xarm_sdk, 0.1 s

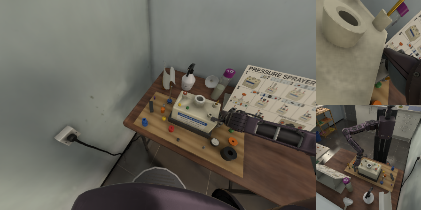R 447 -289 65, 0 0 -100, 95 -30 0, 38, tips 13 14 105, 20 64 106, 5 65 106, -8 34 55, -18 33 50. Base. Camera 124 6 607, 59 8 -80, 12 -99 0
arm.set_servo_cartesian([446.6, -289.0, 65.5, 180.0, 0.1, 72.4])
arm.set_gripper_position(401)
arm.move_thumb(12.9, 13.7, 104.6)
arm.move_index(19.6, 64.2, 105.8)
arm.move_middle(5.5, 64.5, 105.6)
arm.move_ring(-8.2, 33.8, 55.3)
arm.move_little(-17.7, 33.0, 50.2)
base.move(0.0, 0.0, 0.0)

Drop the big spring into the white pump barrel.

arm.set_servo_cartesian([446.6, -289.4, 54.8, 180.0, 0.1, 72.4])
arm.set_gripper_position(400)
arm.move_thumb(12.9, 13.8, 104.6)
arm.move_index(20.0, 64.7, 105.8)
arm.move_middle(5.4, 65.2, 105.5)
arm.move_ring(-8.2, 33.9, 55.1)
arm.move_little(-17.9, 33.4, 49.6)
